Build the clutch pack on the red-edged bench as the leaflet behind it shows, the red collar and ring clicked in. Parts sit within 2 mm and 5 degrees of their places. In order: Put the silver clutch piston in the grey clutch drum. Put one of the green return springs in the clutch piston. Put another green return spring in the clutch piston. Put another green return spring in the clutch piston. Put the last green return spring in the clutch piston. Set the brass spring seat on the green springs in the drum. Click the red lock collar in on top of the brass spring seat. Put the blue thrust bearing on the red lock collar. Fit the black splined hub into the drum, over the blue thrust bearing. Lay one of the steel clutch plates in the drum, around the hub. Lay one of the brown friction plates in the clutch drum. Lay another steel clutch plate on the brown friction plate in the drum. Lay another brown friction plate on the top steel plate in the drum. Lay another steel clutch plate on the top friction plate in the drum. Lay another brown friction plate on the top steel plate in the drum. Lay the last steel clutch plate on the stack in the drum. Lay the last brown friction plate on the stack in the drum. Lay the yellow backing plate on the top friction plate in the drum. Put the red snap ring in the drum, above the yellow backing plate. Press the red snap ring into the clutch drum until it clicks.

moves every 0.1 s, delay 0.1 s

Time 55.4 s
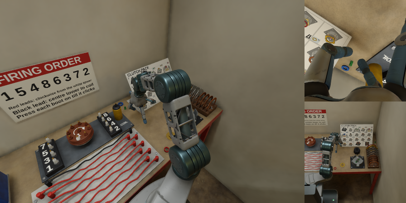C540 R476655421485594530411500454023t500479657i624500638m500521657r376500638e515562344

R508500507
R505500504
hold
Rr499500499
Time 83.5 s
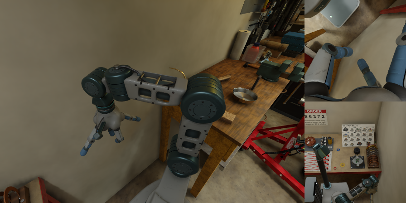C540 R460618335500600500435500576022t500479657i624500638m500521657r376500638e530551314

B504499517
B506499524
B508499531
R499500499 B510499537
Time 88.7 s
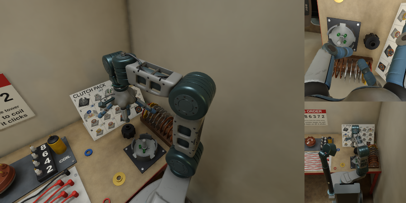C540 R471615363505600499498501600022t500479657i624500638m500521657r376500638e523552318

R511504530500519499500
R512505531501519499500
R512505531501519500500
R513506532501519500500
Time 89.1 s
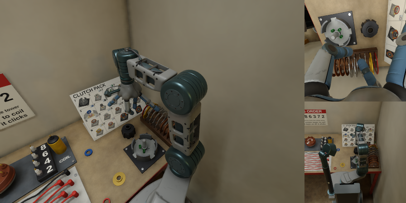C540 R476616376505600497527501596022t500479657i624500638m500521657r376500638e519553324

R515507533501519500500
R514508533501519500500
R514509533500518500500
R516509534501518501500e499516524
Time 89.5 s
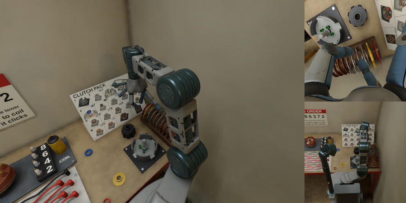C540 R483618389505600496553501585022t500479657i624500638m500521657r376500638e517555331

R517511536501519501500
R518513535502519501500
R518515536502519501500
R518517537502519501500
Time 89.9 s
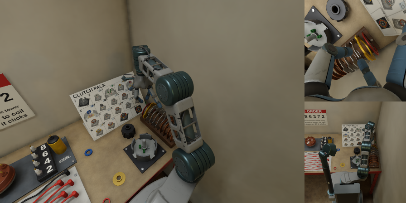C540 R490623404503600496574501567022t500479657i624500638m500521657r376500638e517563342

R518519538503518501500
R511521536503517501500
R504521532503515501500
R494518526502509500500
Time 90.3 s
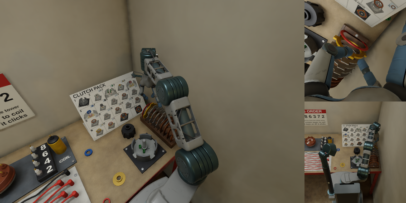C540 R497631420500600498589501545022t500479657i624500638m500521657r376500638e517574354

R488515520
R485512516501500500500
R488510514
R493506508
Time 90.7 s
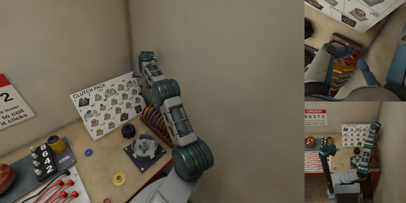C540 R493638429500600499593500537022t500479657i624500638m500521657r376500638e512582362

hold
R499499500
hold
hold
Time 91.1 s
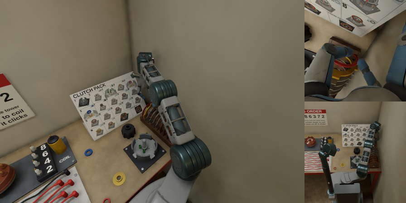C540 R491639432500600500593500538022t500479657i624500638m500521657r376500638e511583364

R496500496
R492500492
R490500490
R490500491
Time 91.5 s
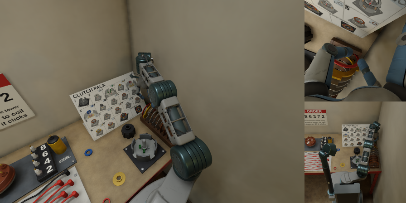C540 R489639430500600500593500538022t500479657i624500638m500521657r376500638e510583363

R489500491
R489500491
R489500490
R489499490
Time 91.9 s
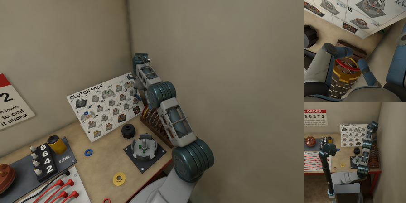C540 R485639426500600500593500537022t500479657i624500638m500521657r376500638e509583361

R489499491
R490500491i499500501
R490500491
R489500490
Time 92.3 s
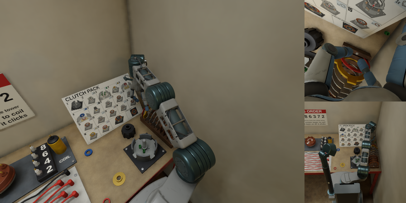C540 R481639423500600500593500537022t500479657i625500638m500521657r376500638e507583358

R489500491i499500500
R490500491i501500499
R490500491i499500500
R489500490
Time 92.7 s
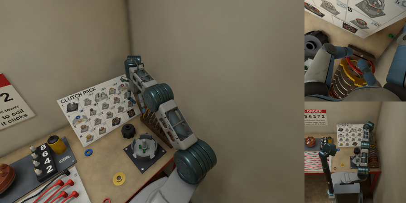C540 R476639419500600500593500537022t500479657i624500638m500521657r376500638e505583356

R489500491i499500501
R490500491i498500502
R490500491i499500501
R491500492i498500502
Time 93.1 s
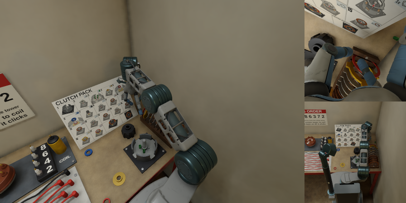C540 R472639415500600500593500537022t500479657i624500638m500521657r376500638e503583354

R494500495
Ri498500502
Ri499500501
hold
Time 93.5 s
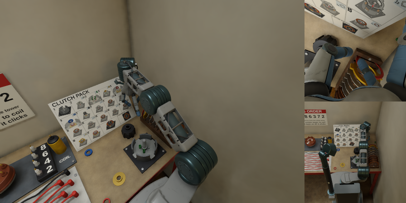C540 R469639413500600500593500537022t500479657i623500639m500521657r376500638e502583353

hold
hold
R507497499i501500499
R513493496
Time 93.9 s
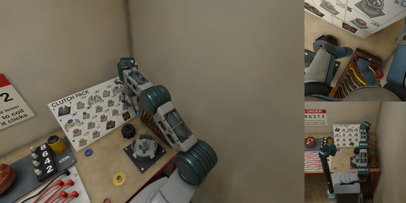C540 R470639413500600500593500538022t500479657i623500639m500521657r376500638e502583353

R517488490
R515484485
R510483488
R505485494
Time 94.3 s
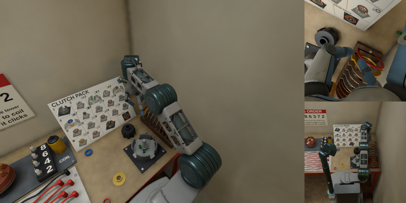C540 R476634408500600500593500538022t500479657i624500638m500521657r376500638e507579349

R502492498
hold
hold
hold
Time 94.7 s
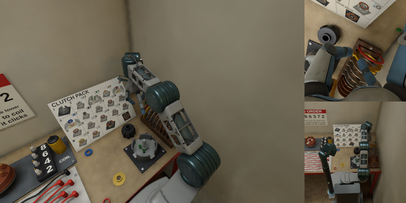C540 R477631407500600500593500538022t500479657i624500638m500521657r376500638e508575347

Rt500499501m500501501
Rt500489504i496500503m500511504r504500503
Rt500466507i487500510m500534507r513500510
Rt500444504i477500516m500558504r523500516
Rt500443497i474500516m500562497r526500515
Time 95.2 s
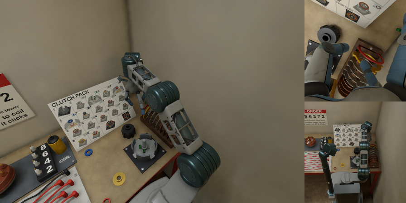C540 R477631407500600500593500538060t500459663i617500643m500538663r383500644e508575347

Rt500458493i480500511m500546493r520500511
hold
hold
Ri498500501
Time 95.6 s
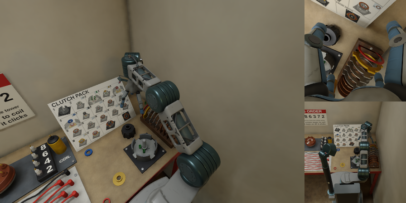C540 R477631407500600500593500538160t500408658i595500657m500591658r405500657e508575347

R501499501t500504500i493500501m500496500r506500500
R505498506501502499500m500495500
R509497511502505498500t500510500i489500500m500489500r510500500
R509498514502506498500t500502500i497500501m500497501r503500501
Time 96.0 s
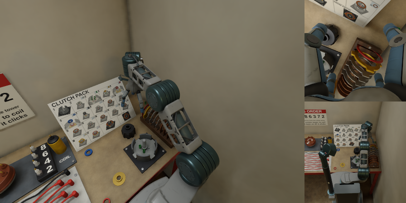C540 R478630409501600501593499536159t500411658i588500658m500589658r411500658e508574347

R508501516502506498500t500502500i497500501m500497501r503500501
R506504517502506498500t500508500i492500500m500492500r509500500
R504505518502506498500t500502500i497500500m500497500r503500500
R503506518502506499500
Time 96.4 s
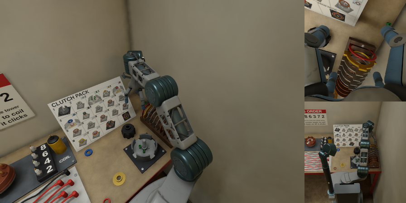C540 R482631416504600503596496527144t500419658i581500659m500582659r418500658e507571350

R503507518503505499500t500506499i495500499m500495499r505500499
R503508517503505498500t500511499i491500499m500491499r510500499
R502509516502505498500i491500499m500491499
R501510516502505498500t500512500i490500500m500490500r511500500
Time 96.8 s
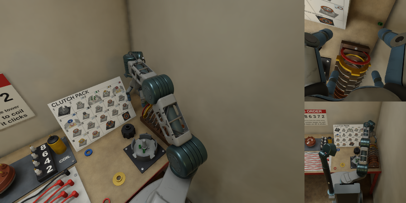C540 R483634423506600506598493519130t500426657i575500658m500575658r425500658e504573355

R502510516502505498500t500513500i489500500m500489500r511500500
R502511516502505498500t500513500i488500500m500488500r512500500
R501512515502505498500t500512500i489500500m500489500r511500500
R501512515502505499500t500512500i489500500m500489500r511500500
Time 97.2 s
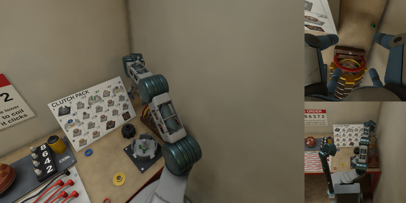C540 R484639430509599507599490511104t500440657i563500658m500563658r437500658e501575360

R501512514502505499500t500512500i488500500m500488500r512500500
R502513513502505498500t500512500i488500500m500488500r512500500
R501514513502505498500t500512500i488500500m500488500r512500500
R501515513502505499500t500512500i487500500m500488500r512500500
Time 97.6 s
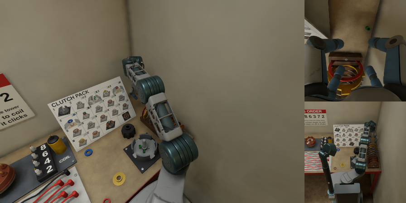C540 R485644436512599509599487504077t500455657i550500658m500550658r450500658e497579365

R501516512502504499500t500512500i487500500m500487500r513500500
R502515511502504498500t500512500i487500500m500487500r513500500
R501515510502505498500t500505500i487500500m500487500r513500500
R499516509502504499500t500505500i494500500m500494500r506500500
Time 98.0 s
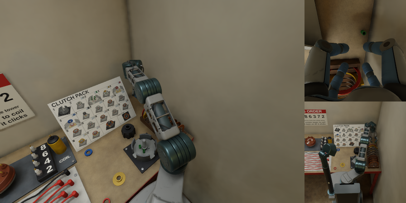C540 R485651441515598510599485496048t500469657i536500658m500536658r465500658e495584369

R499517510502504499500i494500500m500494500r506500500
R499517510502503499500t500503499i496500498m500496498r503500498
R497516509t500503499r504500498
R499509505t500500501i498500500m500498500r501500500
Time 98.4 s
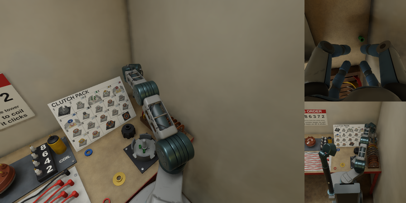C540 R485658445517598511598484491037t500473657i528500657m500529657r472500657e493589372

R500503502t500499501r500500501
R500500500
hold
hold
R500500500500501500500
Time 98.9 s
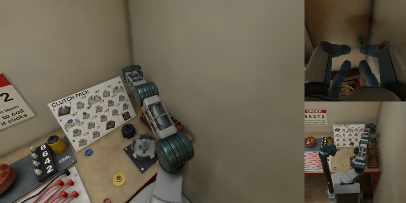C540 R485660446517598512598484491036t500472658i527500658m500528658r472500658e493591373

R499501500
R499503501
R499504502
R499505503
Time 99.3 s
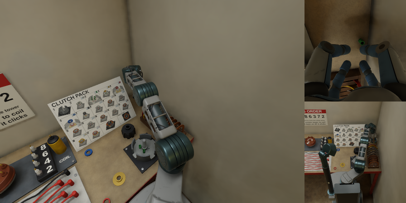C540 R485660446517598512598484490036t500472658i527500658m500528658r472500658e492591373

R498505503
R498505503
R498505503
R499505503
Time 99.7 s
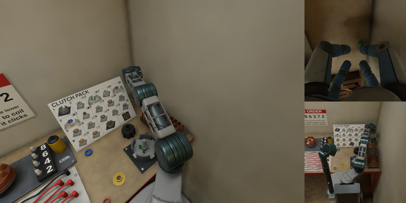C540 R484663448517598512598484490036t500472658i527500658m500528658r472500658e491593374

R499505502
R499505502
R499505503
R499505503
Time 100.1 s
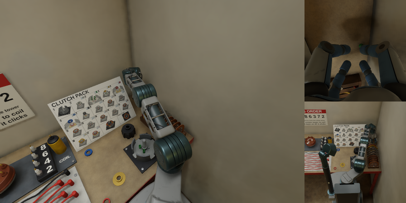C540 R484665449517598512598484490036t500472658i527500658m500528658r472500658e491595375

R500505502
R500505502
R500505503
R500505503
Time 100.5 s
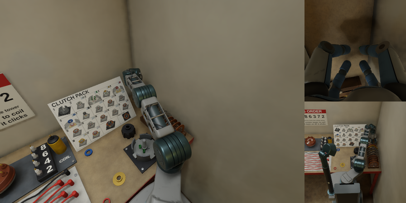C540 R483667450517598512598484490036t500472658i527500658m500528658r472500658e490597376

R500505503
R501505502
R501505502
R501506501
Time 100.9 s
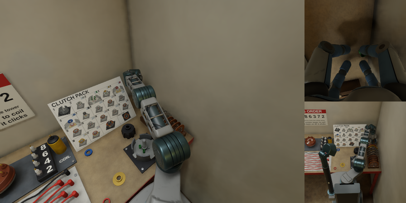C540 R484669451517598512598484490036t500472658i527500658m500528658r472500658e490598377

R502506501
R502505501
hold
hold
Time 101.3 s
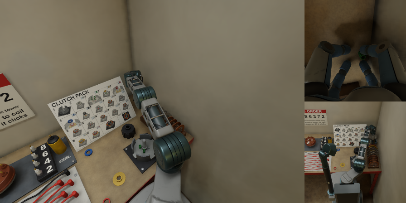C540 R484671451517598512598484490036t500473658i527500658m500528658r472500658e491600377

Rt500505500i494500500m500494500r505500500
hold
Rt500505500r505500500
Rt500504500i496500500m500496500r505500500
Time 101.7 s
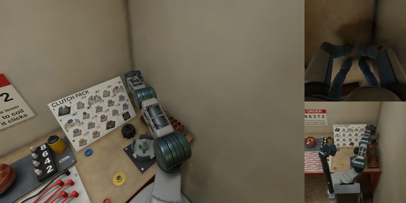C540 R484672451517598512598484490027t500477658i523500658m500523658r476500658e491600377

Rt500502499i496500498m500496498r504500498
hold
Rt500502499i496500498m500496498r503500498
Rr501500500
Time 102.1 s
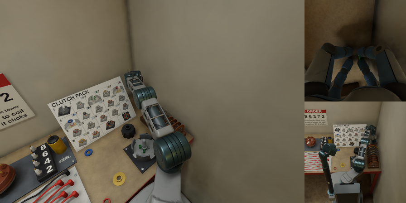C540 R484672451517598512598484490022t500480657i521500657m500521657r480500656e491600377

hold
hold
R499498500
R498489497
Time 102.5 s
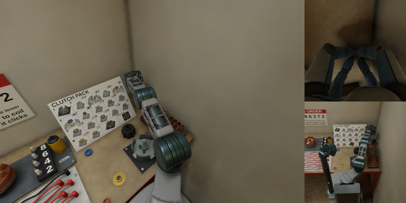C540 R484672451517598512598484490020t500481656i521500657m500520657r481500656e491600377

R497478492
R500468485500499500500
R502462481500498500500
R501457477500496500500
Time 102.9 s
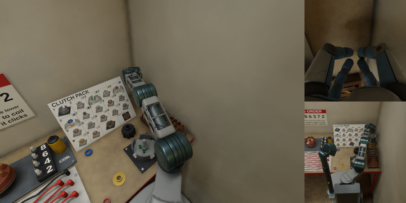C540 R484662447517598512598484491020t500481656i521500657m500520657r481500656e491594374

R497454475499494500500
R494454471499493500500
R493456467499492499500
R493460462499492499500
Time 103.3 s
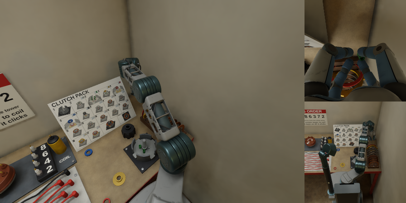C540 R482642436516598514599484500020t500481656i520500657m500520657r481500656e494579365

R491464458499493500500
R490470455499493500500
R489475452499493499500
R487482450499494499500
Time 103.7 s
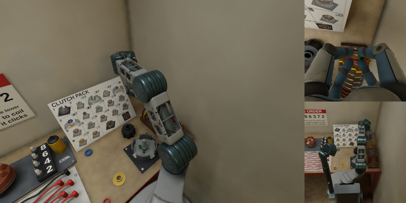C540 R478628419514598516598484511020t500481656i520500657m500520657r481500656e497566350

R486488448499494500500
R486494447499494500500
R485500447499494500500
R482506447499494500500
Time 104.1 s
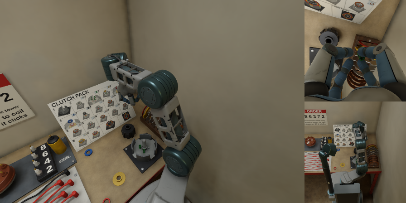C540 R471623397513598517597484520020t500481656i520500657m500520657r481500656e503559336

R482511448499494500500
R482516450499495500500e510502477
R481521452499495500500
R480525454499495500500
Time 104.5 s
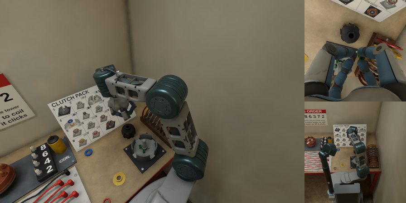C540 R464629376512598518595483528020t500481656i520500657m500520657r481500656e509557324

R479528457499495500500
R479532460499495501500
R480535462499496501500
R480537464499496501500e489501497
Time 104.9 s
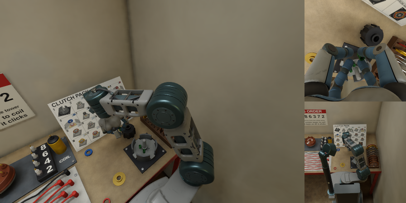C540 R455641358511598519592483534020t500481656i520500657m500520657r481500656e509559317

R480540468499496500500e483500502
R481541474499496501500e480503502
R485539480500497501500e479507501
R492533488500498501500e482506503
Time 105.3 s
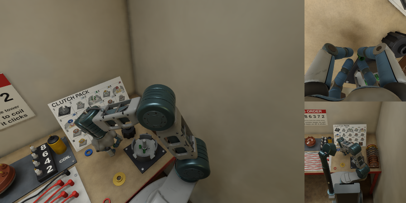C540 R447658345510598519590483539020t500481656i521500657m500520657r481500656e502560316

R497526496
R500514500
hold
hold
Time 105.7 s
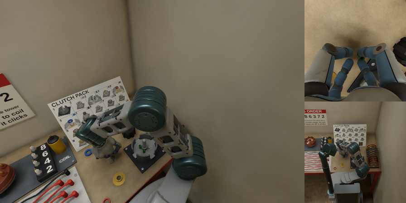C540 R445667343509598519590484540020t500481656i521500657m500520657r481500656e496562317

hold
R500506500
R500512500501500499500
R500513500
